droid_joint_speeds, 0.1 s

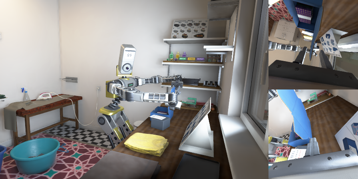R joints 85 35 -81 47 -38 87 -77, 568 -159 167, -11 85 -52, 99 4 -15, 0. L joints 95 58 -86 80 -31 73 -71, 503 192 257, 4 -88 -47, 100 4 1, 44. Torso joints 299. Base. Camera 826 -1463 507, -41 90 -16, 91 42 3

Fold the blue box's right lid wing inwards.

[0.00, 0.00, 0.00, 0.00, 0.00, 0.00, 0.00, 1.00, -0.01, -0.02, 0.00, 0.06, -0.02, -0.07, 0.03, 0.60, 0.000, 0.000, 0.000, 0.00]
